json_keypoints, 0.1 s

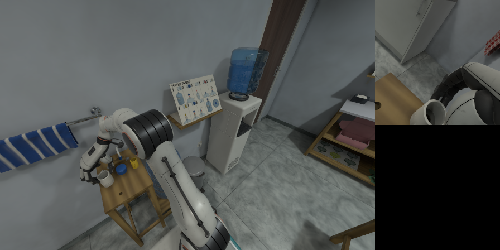R 590 235 77, 0 -1 -100, -18 98 -1, 48, tips 22 33 176, 34 103 178, 9 102 177, -14 57 90, -30 57 81. Base. Camera 12 105 698, 64 -48 -60, -60 -80 0
{"arm": {"points": [590.2, 236.1, 197.2, 596.0, 201.7, 77.4, 584.0, 269.1, 77.0], "thumb": [21.8, 33.2, 175.7], "index": [34.0, 103.3, 177.7], "middle": [8.8, 102.4, 176.6], "ring": [-14.0, 57.0, 89.8], "little": [-30.0, 56.7, 80.7]}, "base": [0.0, 0.0, 0.000]}

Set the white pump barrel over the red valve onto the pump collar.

{"arm": {"points": [591.2, 230.4, 228.5, 594.9, 203.3, 108.7, 586.9, 256.0, 108.4], "thumb": [24.7, 71.0, 163.8], "index": [30.8, 80.4, 171.7], "middle": [7.8, 82.5, 170.6], "ring": [-14.0, 57.6, 85.7], "little": [-29.1, 57.3, 78.3]}, "base": [0.0, -0.1, 0.000]}
